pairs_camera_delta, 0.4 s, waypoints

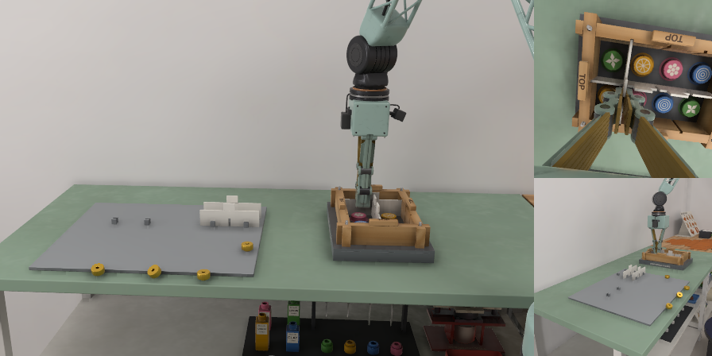R 230 47 1420, -1 96 29, -5 29 -96, 3. Base. Camera 530, 0 -96 -29

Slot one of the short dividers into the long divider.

position x=+0 y=+0 z=+0 rotation rx=-0.1 ry=+0.0 rz=+0.0 grip=+15 | base forward=+0 left=+0 turn_left=+0.0
